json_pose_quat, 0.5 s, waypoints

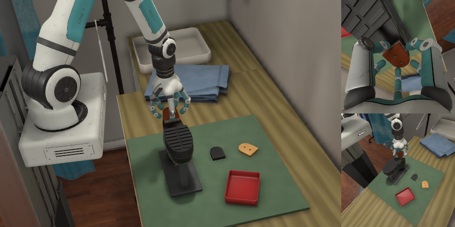R 354 288 1044, 0 0 -100, -12 99 0, 66, tips 0 -42 146, 39 -12 145, 24 33 145, -24 32 145, -39 -13 145. Base. Camera 346 -1036 1988, 1 81 -59, 99 -8 -9
{"arm": {"position": [0.354, 0.288, 1.044], "rotation": [0.001, 0.058, -0.998, 0.000], "gripper": 0.066, "thumb": [0.000, -0.042, 0.146], "index": [0.039, -0.012, 0.145], "middle": [0.024, 0.033, 0.145], "ring": [-0.024, 0.032, 0.145], "little": [-0.039, -0.013, 0.145]}, "base": [0.000, 0.000, 0.000]}

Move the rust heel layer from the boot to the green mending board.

{"arm": {"position": [0.354, 0.287, 1.041], "rotation": [0.000, 0.058, -0.998, -0.001], "gripper": 0.057, "thumb": [0.000, -0.033, 0.147], "index": [0.034, -0.011, 0.146], "middle": [0.020, 0.028, 0.147], "ring": [-0.025, 0.033, 0.147], "little": [-0.034, -0.012, 0.146]}}
